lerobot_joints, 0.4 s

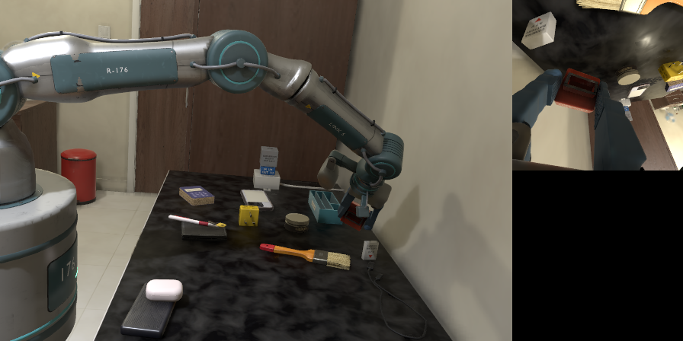R joints -13 73 48 48 62 -79, 740 327 915, -7 66 -75, -90 28 32, 57. Torso joints 266. Base. Camera 413 -769 1309, 8 96 -27, 99 -6 10
{"j1.pos": -12.7, "j2.pos": 73.4, "j3.pos": 48.4, "j4.pos": 47.7, "j5.pos": 62.1, "j6.pos": -78.7, "grip.pos": 63, "t1.pos": 265.6, "forward.pos": 0.0, "left.pos": 0.0, "turn_left.pos": 0.0}

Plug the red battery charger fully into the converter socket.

{"j1.pos": -12.3, "j2.pos": 64.8, "j3.pos": 59.1, "j4.pos": 49.7, "j5.pos": 63.2, "j6.pos": -55.6, "grip.pos": 52, "t1.pos": 265.5, "forward.pos": 0.1, "left.pos": -0.2, "turn_left.pos": 0.0}
